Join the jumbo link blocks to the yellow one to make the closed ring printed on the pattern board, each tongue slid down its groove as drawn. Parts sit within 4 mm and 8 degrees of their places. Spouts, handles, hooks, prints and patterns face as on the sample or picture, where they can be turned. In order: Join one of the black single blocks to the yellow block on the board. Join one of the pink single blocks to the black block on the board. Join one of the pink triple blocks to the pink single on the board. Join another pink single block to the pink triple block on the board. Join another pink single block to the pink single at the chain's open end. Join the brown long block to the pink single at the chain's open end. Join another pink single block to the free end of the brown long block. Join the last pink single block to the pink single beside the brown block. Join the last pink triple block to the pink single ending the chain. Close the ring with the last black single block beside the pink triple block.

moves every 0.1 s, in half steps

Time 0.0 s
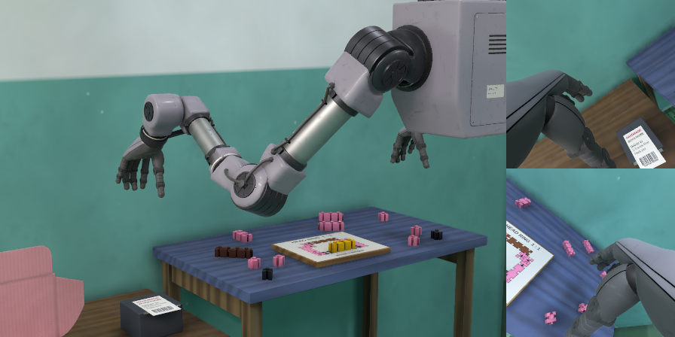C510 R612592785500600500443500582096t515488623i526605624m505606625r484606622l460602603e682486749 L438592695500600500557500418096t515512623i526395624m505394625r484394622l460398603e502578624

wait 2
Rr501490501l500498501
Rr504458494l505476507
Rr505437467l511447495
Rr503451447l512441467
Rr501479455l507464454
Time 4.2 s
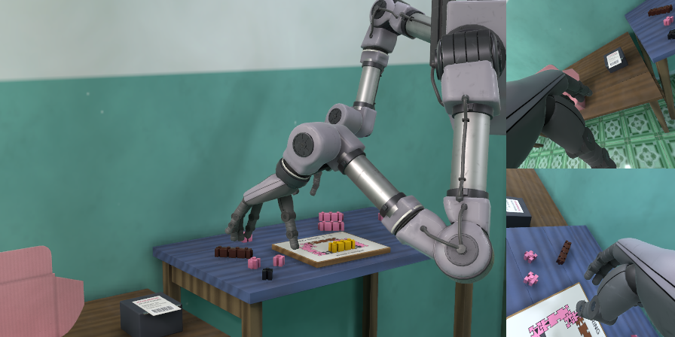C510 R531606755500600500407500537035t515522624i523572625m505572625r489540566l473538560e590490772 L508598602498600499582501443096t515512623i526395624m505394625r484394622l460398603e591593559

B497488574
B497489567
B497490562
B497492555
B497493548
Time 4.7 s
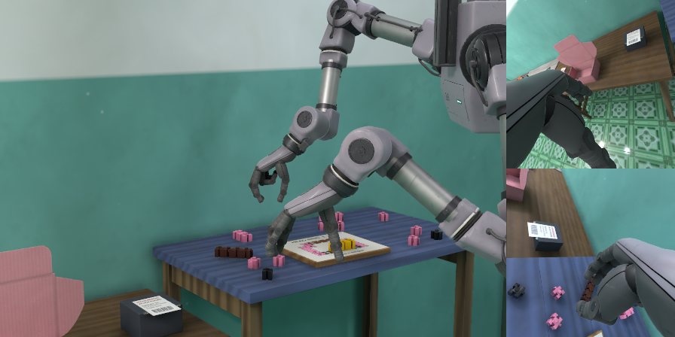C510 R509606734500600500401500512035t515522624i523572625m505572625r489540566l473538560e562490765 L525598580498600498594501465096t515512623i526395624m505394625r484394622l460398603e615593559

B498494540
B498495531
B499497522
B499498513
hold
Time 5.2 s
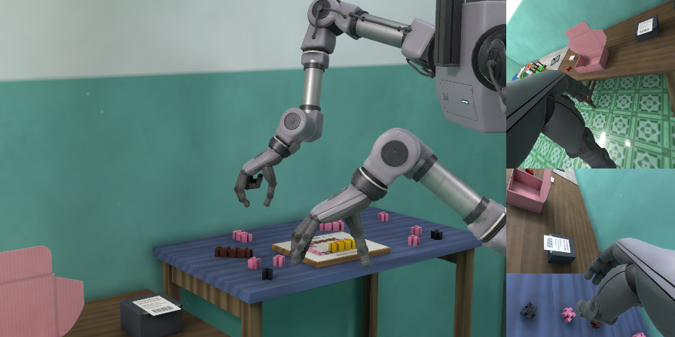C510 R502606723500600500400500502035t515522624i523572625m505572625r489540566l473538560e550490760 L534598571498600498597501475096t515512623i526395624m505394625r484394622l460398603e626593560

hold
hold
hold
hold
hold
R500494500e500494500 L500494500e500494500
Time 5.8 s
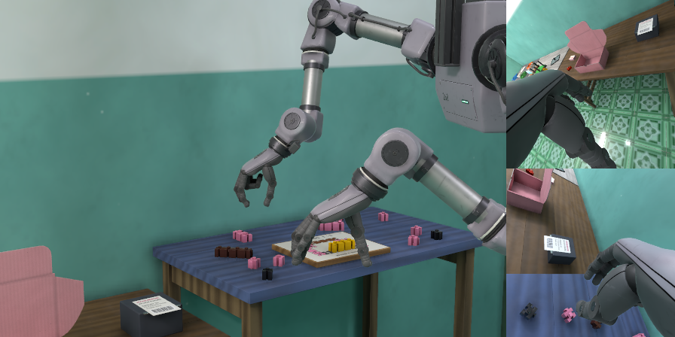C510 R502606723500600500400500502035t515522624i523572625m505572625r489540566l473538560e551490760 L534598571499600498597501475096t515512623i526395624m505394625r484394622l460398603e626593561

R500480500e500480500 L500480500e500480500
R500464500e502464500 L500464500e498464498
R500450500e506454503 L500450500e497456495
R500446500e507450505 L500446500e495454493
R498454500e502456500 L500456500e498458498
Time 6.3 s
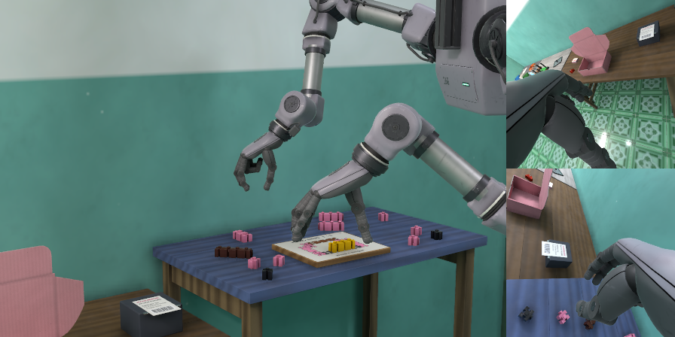C510 R502596723500600500400500502035t515522624i523572625m505572625r489540566l473538560e552480761 L534587571498600498597501475096t515512623i526395624m505394625r484394622l460398603e625584560

R500460500e500460500 L500460500e500460500
R500462500e500462500 L500462500e500462500
R500462500e498462500 L500462500e500462502
R500466500e496464497 L500466500e503462505
R500478500e491472493 L500478500e509466509
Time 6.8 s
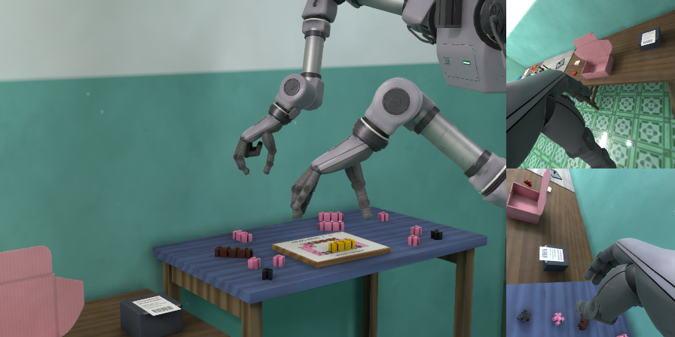C510 R502585723500600500400500502035t515522624i523572625m505572625r489540566l473538560e551469761 L534577571498600498597501475096t515512623i526395624m505394625r484394622l460398603e625573560

hold
hold
hold
hold
hold
hold
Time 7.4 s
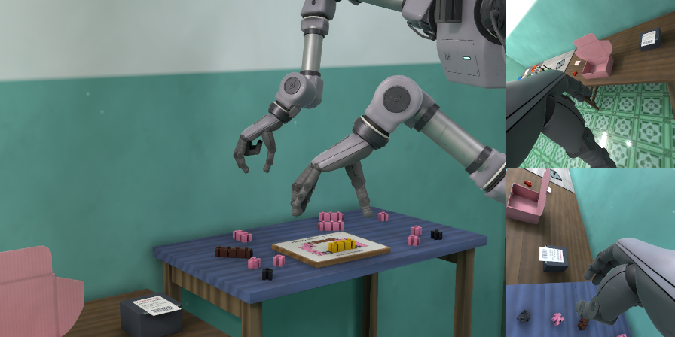C510 R502584723500600500400500502035t515522624i523572625m505572625r489540566l473538560e550468760 L534576571498600498597501475096t515512623i526395624m505394625r484394622l460398603e626571561

R499498504
R499498508
R500496514
R499494520502502502500
R498492526
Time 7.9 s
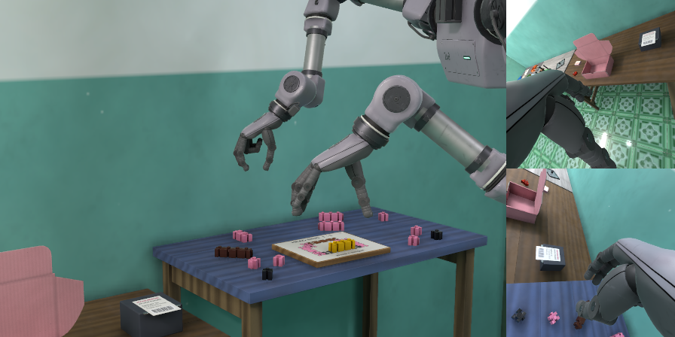C510 R501583727499600501400499503035t515522624i523572625m505572625r489540566l473538560e553468763 L534576571498600498597501475096t515512623i526395624m505394625r484394622l460398603e626571560

R499490532500502502500
R501490536500502502500
R502492541499504504500
R502492545
R505494547499504504500
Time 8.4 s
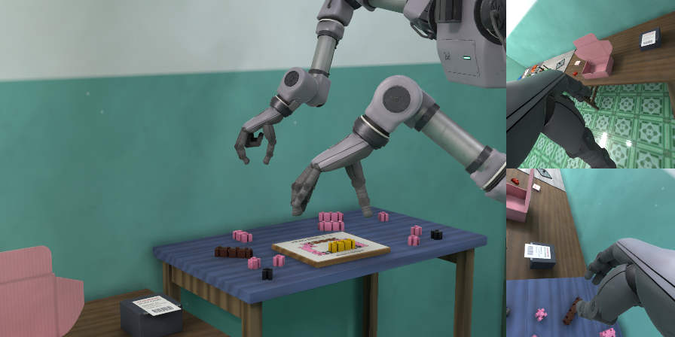C510 R502581738497600500400497505035t515522624i523572625m505572625r489540566l473538560e565472774 L534576571498600498597501475096t515512623i526395624m505394625r484394622l460398603e626571560

R509494548
R513496548499502504500
R514498546497502504500
R516504543495502505500
R518508541495502505500
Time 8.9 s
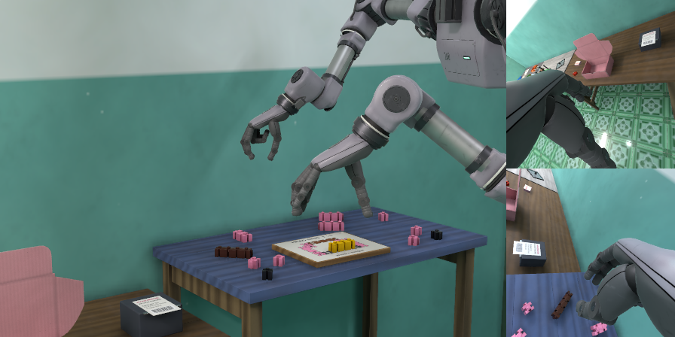C510 R506581750493600498401493507035t515522624i523572625m505572625r489540566l473538560e585483786 L534576571498600498597501475096t515512623i526395624m505394625r484394622l460398603e626571560

R523510538495502505500
R524514530495502507500
R523518521493500509500
R522522517493498509500
R518526515496500512500e576592489
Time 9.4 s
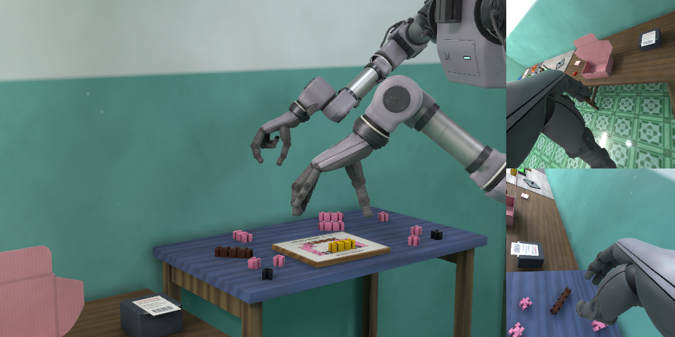C510 R512585756485599492401486508035t515522624i523572625m505572625r489540566l473538560e609506790 L534576571499600498597501475096t515512623i526395624m505394625r484394622l460398603e626571560

R512526512498500512500e570594478
R511530510500500512500
R507534505502502512500
R503540507507506511500
R501544508509510507500
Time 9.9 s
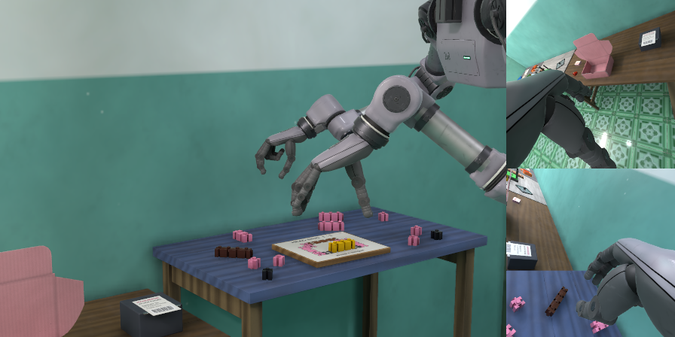C510 R513595759475597495404475511035t515522624i523572625m505572625r489540566l473538560e626534779 L534576571499600498597501475096t515512623i526395624m505394625r484394622l460398603e626571561

R502548502512512502500
R501552496512514498500
R501554482509514495500
R500552472507510493500
R498550459505508491500
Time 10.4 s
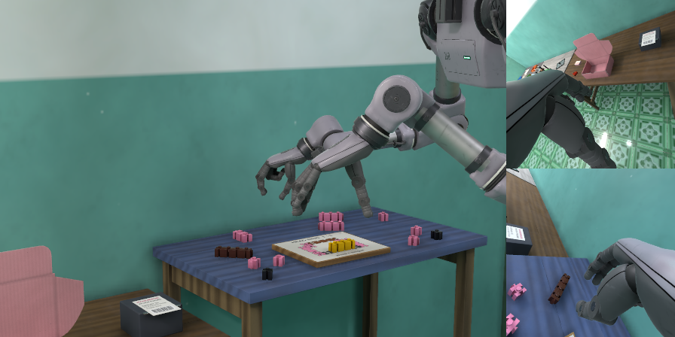C510 R513609755479598506404478519035t515522624i523572625m505572625r489540566l473538560e629559756 L534576571498600498597501475096t515512623i526395624m505394625r484394622l460398603e626571561

R495548447502506488500
R493544436500502488500
R492538432499500490500
R492532426499498490500
R491526424498496488500
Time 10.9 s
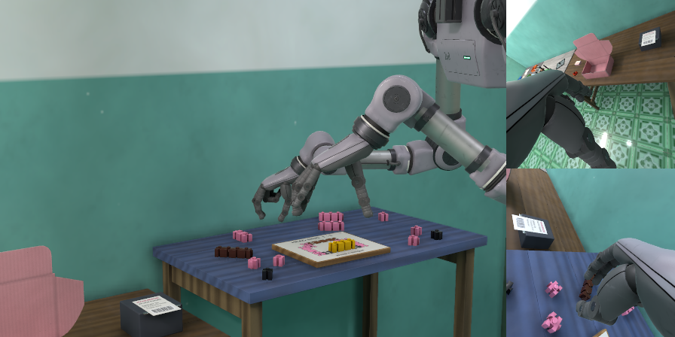C510 R511620737489599506403488520035t515522624i523572625m505572625r489540566l473538560e622574729 L534576571498600498597501475096t515512623i526395624m505394625r484394622l460398603e626571561

R488518426495494489500
R488512428495494491500
R491510434497494492500
R491506438497494492500
R492504444497494493500
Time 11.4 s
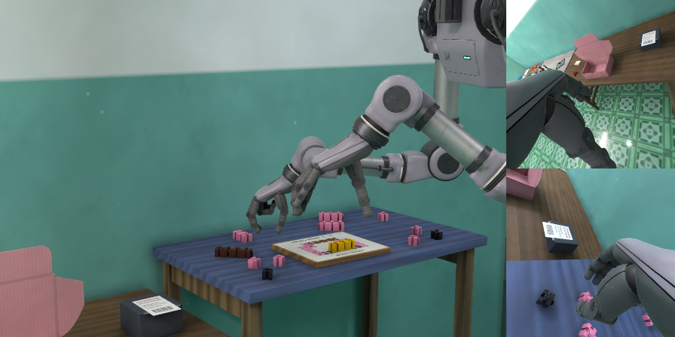C510 R509623720497600502401497515035t515522624i523572625m505572625r489540566l473538560e615578709 L534576571498600498597501475096t515512623i526395624m505394625r484394622l460398603e626571561

R492502454497494495500
R495500465497494495500
R497498475
R498500486
hold
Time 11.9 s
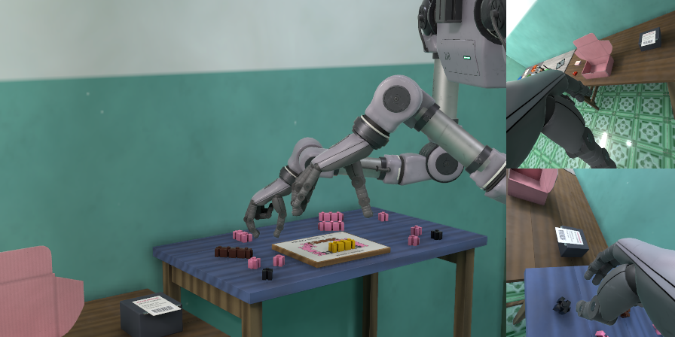C510 R508623711500600500401500511035t515522624i523572625m505572625r489540566l473538560e612578701 L534576571499600498597501475096t515512623i526395624m505394625r484394622l460398603e626571561

hold
R500498500
hold
R500502500
R500508500
R500516500
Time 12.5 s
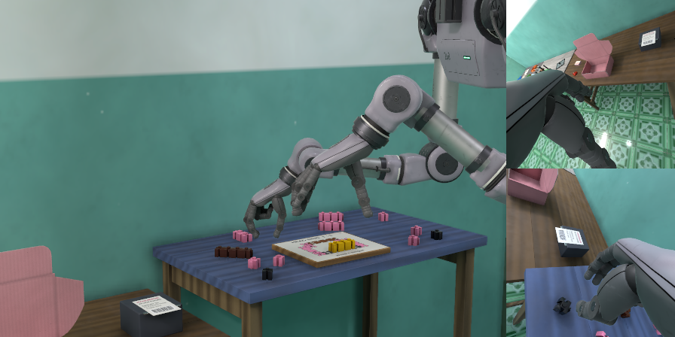C510 R507623711500600500401500511035t515522624i523572625m505572625r489540566l473538560e612578701 L534576571498600498597501475096t515512623i526395624m505394625r484394622l460398603e626571561

R500550500498498500500
R502582500
R502576500
R500552500
R498524500
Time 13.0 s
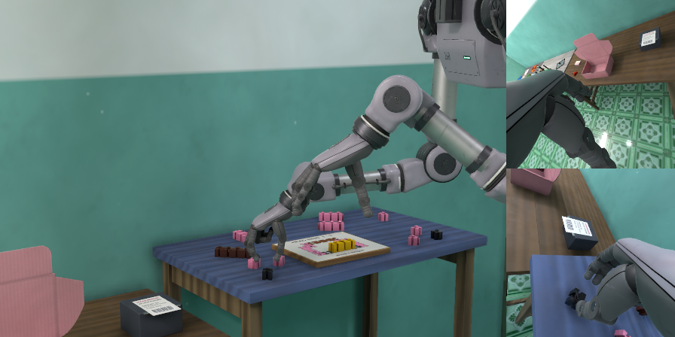C510 R508639710500600500401500510035t515522624i523572625m505572625r489540566l473538560e611578702 L534576571498600498597501475096t515512623i526395624m505394625r484394622l460398603e626571561

hold
hold
hold
R502514500
R500528502
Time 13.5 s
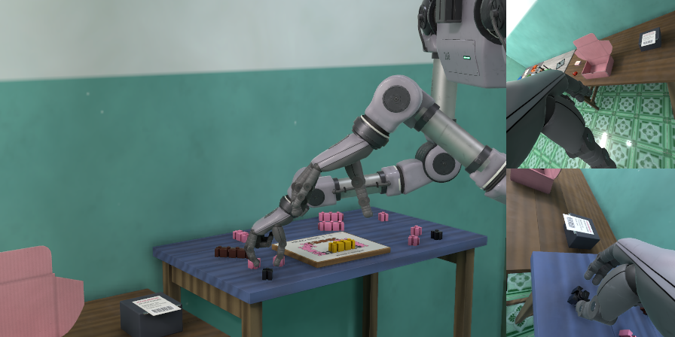C510 R508642710500600500401500510035t515522624i523572625m505572625r489540566l473538560e611578702 L534576571498600498597501475096t515512623i526395624m505394625r484394622l460398603e626571561

R500530502
R500528500t500501500i500499500m500499500
R500522500t500504500i500496500m500496500
R500514500
Rt500504500i500496500m500496500
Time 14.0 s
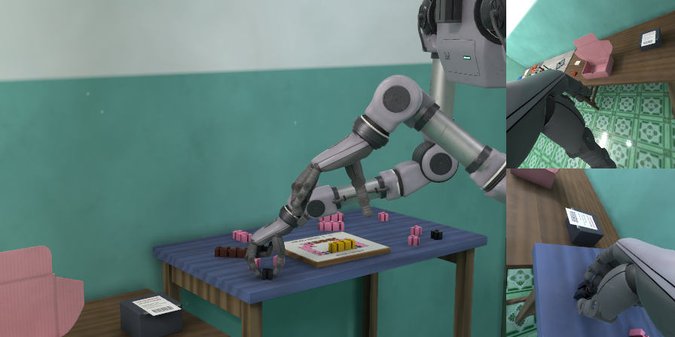C510 R508648711500600500401500510028t515526624i522568625m505568625r489540566l473538560e609578702 L534576571498600498597501475096t515512623i526395624m505394625r484394622l460398603e626571561

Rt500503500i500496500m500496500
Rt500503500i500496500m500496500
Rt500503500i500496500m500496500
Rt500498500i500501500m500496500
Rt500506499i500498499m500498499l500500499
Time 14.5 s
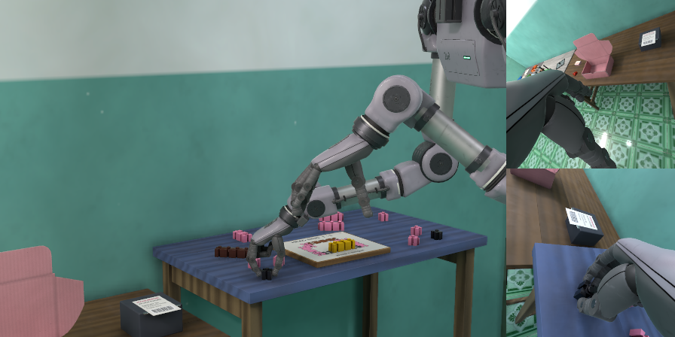C510 R507648711500600500401500510023t515526624i522565625m505563625r489540566l473538560e609578702 L534576571498600498597501475096t515512623i526395624m505394625r484394622l460398603e626571561

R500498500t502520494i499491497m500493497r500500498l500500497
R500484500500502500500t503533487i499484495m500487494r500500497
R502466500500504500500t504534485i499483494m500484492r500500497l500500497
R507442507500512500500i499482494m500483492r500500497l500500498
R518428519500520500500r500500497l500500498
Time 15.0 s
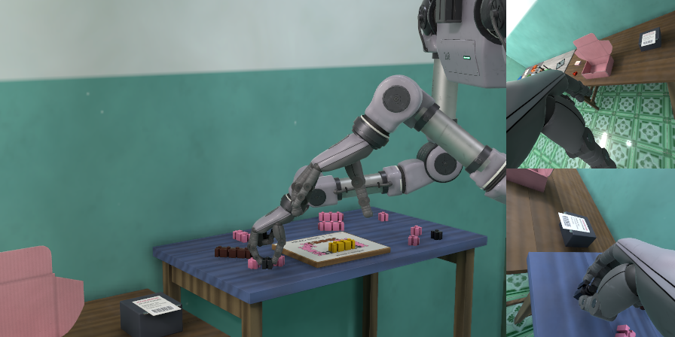C510 R508641711500600500401500515018t515531623i522564625m505564625r489540563l473538556e612578702 L534576571498600498597501475096t515512623i526395624m505394625r484394622l460398603e626571560

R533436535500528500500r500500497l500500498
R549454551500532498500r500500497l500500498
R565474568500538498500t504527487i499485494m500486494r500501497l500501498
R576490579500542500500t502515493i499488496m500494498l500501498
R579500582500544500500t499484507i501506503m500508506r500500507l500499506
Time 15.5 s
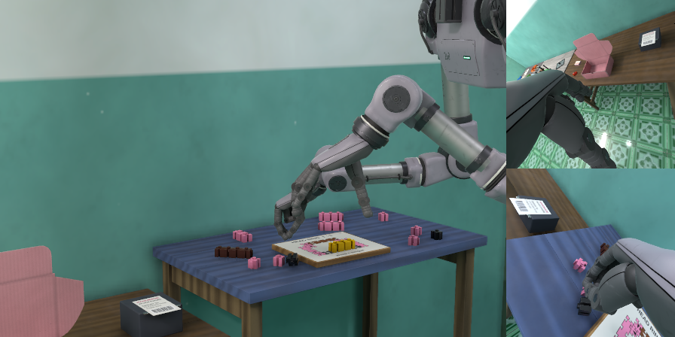C510 R525630728500600499413500549000t516549618i521556623m505551620r488541558l473539553e626577709 L534576571499600498597501475096t515512623i526395624m505394625r484394622l460398603e626571560

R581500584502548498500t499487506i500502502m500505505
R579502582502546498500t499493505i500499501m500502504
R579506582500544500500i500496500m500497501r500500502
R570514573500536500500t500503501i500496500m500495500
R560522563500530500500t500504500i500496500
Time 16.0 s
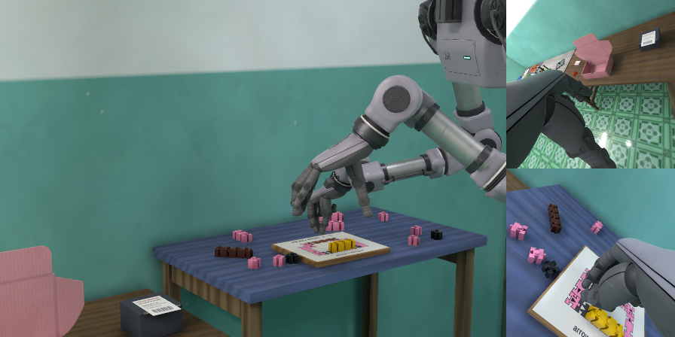C510 R544631748499600499436500577000t515540624i521555625m505553625r489540566l473537559e642570726 L534576572499600498597501475096t515512623i526395624m505394625r484394622l460398603e626571560

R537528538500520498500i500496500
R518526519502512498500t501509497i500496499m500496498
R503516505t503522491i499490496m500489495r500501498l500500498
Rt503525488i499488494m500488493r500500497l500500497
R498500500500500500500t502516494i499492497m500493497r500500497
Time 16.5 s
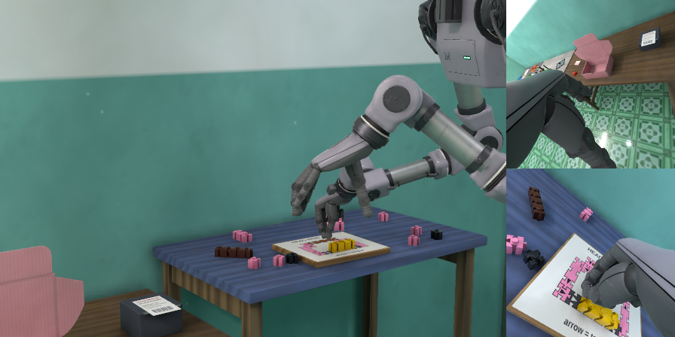C510 R550636753500600500445500583000t515545623i521553625m505548624r489540564l473537558e643568729 L534576571499600498597501475096t515512623i526395624m505394625r484394622l460398603e626571561

Rt501506498i500497499m500498499r500500497l500500498
Rt500500499i500499500m500501501r500500497l500500498
Rt500501499r500500497l500500498
R500496498500494500500t500500499i500501500m500502500r500500499
R498492498500484500500t500492501i501508501m500510501r500500502l500500501
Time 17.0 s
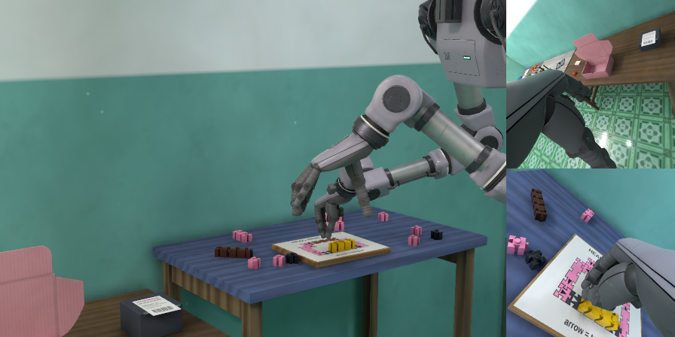C510 R549635753500600500442500582000t515543623i521555626m505551625r489540560l473537555e644568729 L534576571498600498597501475096t515512623i526395624m505394625r484394622l460398603e626571561

R492488497500468500500t499482501i502517501m500519501r500500505l500500504
R482486495500450500500t499480501i502516500m500519501r500500506l500500504
R477488493500436500500t500486500m500512500l500500503
R475490490500430500500
R475494490498430500500t501499500i500501499m500501499
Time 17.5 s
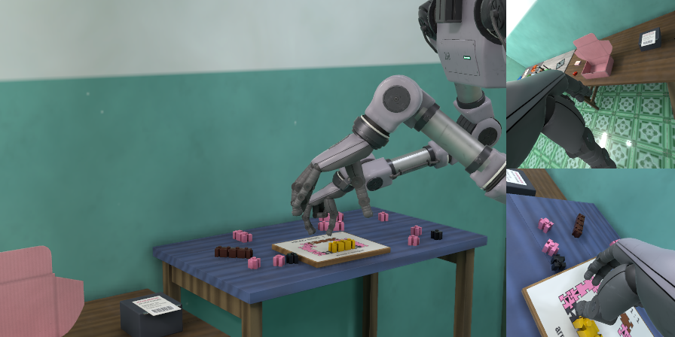C510 R544632751500600500409500541035t515522624i523572626m505571626r489540566l473537559e646563740 L534576571499600498597501475096t515512623i526395624m505394625r484394622l460398603e626571560

R473496490498432500500
R475498490498430502500
R477498491498430502500
R477498493500428500500
R475498492500430500500
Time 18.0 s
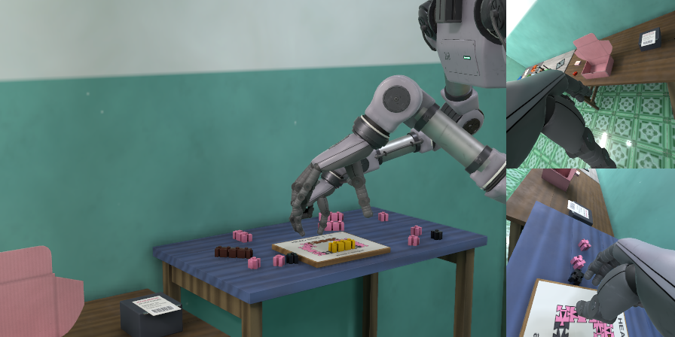C510 R538632748500600501403500476034t515522625i523572625m505571625r489540566l473537559e639557755 L534576571498600498597501475096t515512623i526395624m505394625r484394622l460398603e626571561

R475502492498428500500
R477502493498428498500
R477502491500430498500
R477506491498430500500
R477508491498430500500
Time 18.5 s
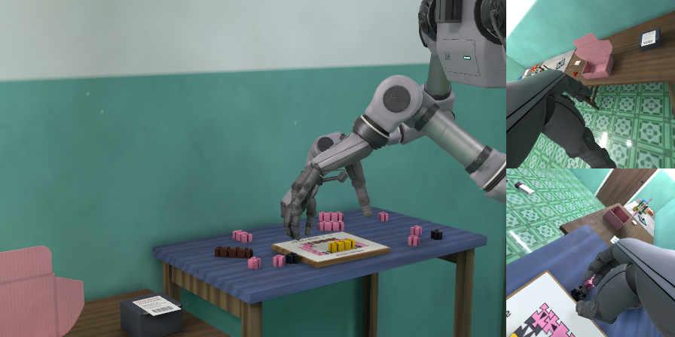C510 R531633746500600500438500421034t515522625i523572625m505571625r489540566l473537559e621556762 L534576571498600498597501475096t515512623i526395624m505394625r484394622l460398603e626571561

R477510493500430498500
R479514491500428498500
R481518491500428498500
R485522492498430498500
R489526494500436498500
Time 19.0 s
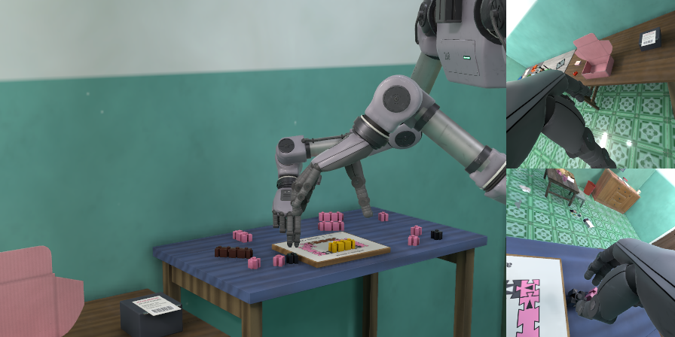C510 R526637745500600500493500400034t515522625i523572625m505571625r489540566l473537559e598563751 L534576571498600498597501475096t515512623i526395624m505394625r484394622l460398603e626571561

R494522497500450498500
R500516498500466498500
R502510500502482498500
hold
hold
